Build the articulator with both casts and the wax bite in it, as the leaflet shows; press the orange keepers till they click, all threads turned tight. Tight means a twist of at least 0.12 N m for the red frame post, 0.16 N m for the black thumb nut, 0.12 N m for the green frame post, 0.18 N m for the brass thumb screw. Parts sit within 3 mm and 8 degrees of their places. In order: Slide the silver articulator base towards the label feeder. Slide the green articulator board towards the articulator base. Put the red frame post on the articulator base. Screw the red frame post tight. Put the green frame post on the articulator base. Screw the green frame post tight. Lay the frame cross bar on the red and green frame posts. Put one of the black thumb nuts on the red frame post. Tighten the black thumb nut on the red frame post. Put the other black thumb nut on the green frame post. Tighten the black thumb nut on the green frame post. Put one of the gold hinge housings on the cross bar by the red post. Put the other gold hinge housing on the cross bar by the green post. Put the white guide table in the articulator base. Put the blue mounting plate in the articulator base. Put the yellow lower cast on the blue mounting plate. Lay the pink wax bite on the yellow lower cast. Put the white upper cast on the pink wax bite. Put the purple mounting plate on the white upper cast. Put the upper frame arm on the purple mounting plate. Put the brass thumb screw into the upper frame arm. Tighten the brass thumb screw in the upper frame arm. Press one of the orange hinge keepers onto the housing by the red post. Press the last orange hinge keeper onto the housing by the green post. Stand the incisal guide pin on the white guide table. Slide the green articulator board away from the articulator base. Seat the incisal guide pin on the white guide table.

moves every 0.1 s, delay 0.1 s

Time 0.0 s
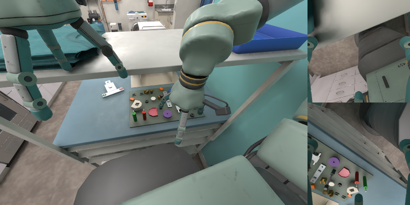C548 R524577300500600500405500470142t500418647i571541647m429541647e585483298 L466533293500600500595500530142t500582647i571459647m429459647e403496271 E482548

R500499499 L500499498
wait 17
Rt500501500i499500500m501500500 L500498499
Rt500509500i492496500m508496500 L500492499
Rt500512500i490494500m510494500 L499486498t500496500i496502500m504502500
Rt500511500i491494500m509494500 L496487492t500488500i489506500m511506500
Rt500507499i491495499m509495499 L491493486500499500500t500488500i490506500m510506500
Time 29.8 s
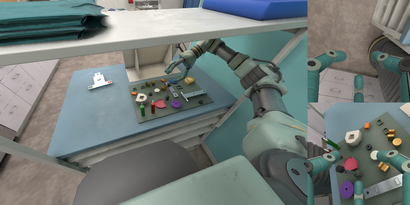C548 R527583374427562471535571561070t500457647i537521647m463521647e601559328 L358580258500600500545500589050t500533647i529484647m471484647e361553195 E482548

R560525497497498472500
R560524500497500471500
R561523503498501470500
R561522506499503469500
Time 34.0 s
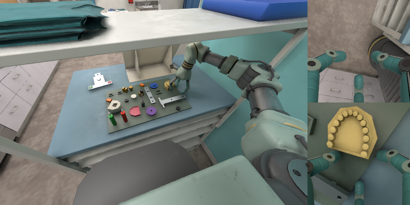C548 R538614380479597493592523531069t500457647i537519647m464521647e597560330 L357580258500600500545500589050t500533647i529484647m471484647e360553195 E482548

R457501484
R464501487i499494499
R472500489m500492500
R482500492i500496499
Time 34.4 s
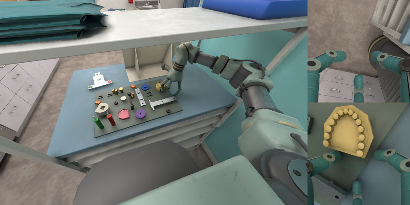C548 R526614376478597493592523531067t500457647i536516646m462518646e592560333 L358579258500600500545500589050t500533647i529484647m471484647e360552195 E482548

Ri500497499m500493500
Ri501498499m500494500
Ri501499500m500494500
Ri500499500m500495500
Ri501500500
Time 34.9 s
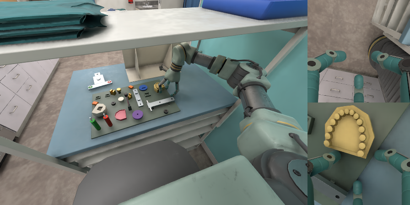C548 R523614375478597492592523531068t500457647i537518646m463519647e590560334 L358579258500600500545500589050t500533647i529484647m471484647e360552195 E482548

R492501497500501501500i500501500m500495500
R485501494i500501500
R476501492500502501500i500501500m500494500
R467502489500503501500
R459503486500503502500i501495500m501488500
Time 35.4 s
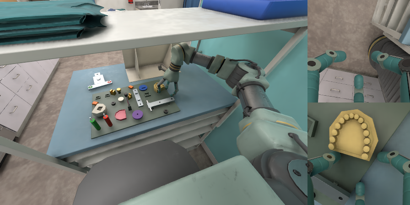C548 R521613375478597493593523530073t500457647i536525646m462527646e588560335 L357579258500600500545500589050t500533647i529484647m471484647e360552195 E482548

R455503485500503502500m501484500
R454503485500503502500i501493500m501482500
R455503485i501492500m501480500
R456503485i501492500m502479500
